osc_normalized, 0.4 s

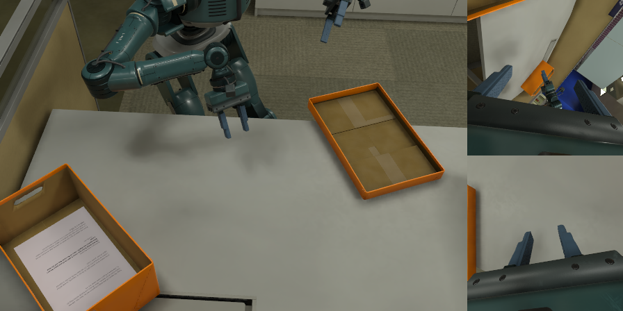R 464 -284 197, 50 -11 -86, -22 -97 -1, 44. L 421 128 300, 43 -78 -45, 46 -23 85, 110. Camera 1139 -910 1193, -47 43 -77, 67 75 1

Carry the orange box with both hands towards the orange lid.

[-0.143, -0.556, 0.076, -0.019, 0.004, 0.086, 0.19, -0.020, -0.096, -0.026, 0.287, -0.264, -0.160, -0.27]
